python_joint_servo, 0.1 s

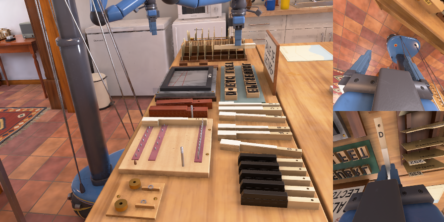R joints -9 39 52 0 -91 -150, 649 -122 984, 0 0 -100, 35 94 0, 14. L joints 21 -17 131 0 -114 -21, 300 300 1009, 0 0 -100, 0 -100 0, 94. Torso joints 830. Base. Camera 113 -1390 1294, 12 90 -43, 98 -17 -9
right.servo_j([-0.163, 0.688, 0.905, -0.001, -1.595, -2.617])
right.gripper.move(0.014)
left.servo_j([0.367, -0.294, 2.287, 0.003, -1.993, -0.368])
left.gripper.move(0.094)
torso.move(0.830)
base.move(0.000, 0.000, 0.000)

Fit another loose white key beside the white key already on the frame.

right.servo_j([-0.158, 0.645, 1.064, -0.001, -1.711, -2.561])
right.gripper.move(0.009)
left.servo_j([0.367, -0.294, 2.288, 0.003, -1.993, -0.368])
